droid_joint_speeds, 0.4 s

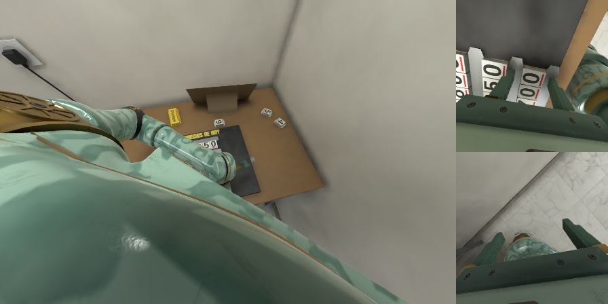R joints -27 5 -10 70 134 58 94, 55 -313 562, -3 -39 -92, -96 -23 13, 110. L joints 36 40 -87 129 69 -110 -101, 210 129 832, 0 -1 -100, -70 -71 1, 63. Torso joints 399. Base. Head 32 63. Camera 99 34 1415, 39 24 -89, 53 -85 0

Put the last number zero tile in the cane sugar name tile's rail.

[0.00, 0.00, 0.00, 0.00, 0.00, 0.00, 0.00, 0.00, 0.07, 0.00, 0.01, 0.10, 0.14, -0.12, 0.10, 0.43, 0.000, 0.000, 0.000, 0.000, 0.00, 0.00]
